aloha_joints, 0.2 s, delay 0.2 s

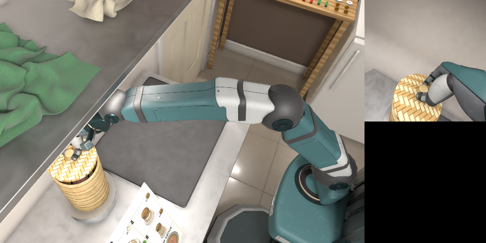R joints -26 39 65 34 28, 710 346 333, 1 32 -95, 100 6 3, 7, tips 16 31 124, 16 60 125, 7 45 63. Torso joints 691. Base. Camera 300 545 1016, 24 -54 -81, -87 -49 7
[-0.449, 0.672, 1.130, 0.597, 0.495, 0.07, 0.016, 0.031, 0.124, 0.016, 0.060, 0.125, 0.007, 0.045, 0.063, 0.691, 0.000, 0.000, 0.000]

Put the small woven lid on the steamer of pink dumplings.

[-0.449, 0.708, 1.128, 0.599, 0.498, 0.00, 0.017, 0.039, 0.122, 0.017, 0.053, 0.123, 0.007, 0.045, 0.063, 0.691, 0.000, 0.000, 0.000]
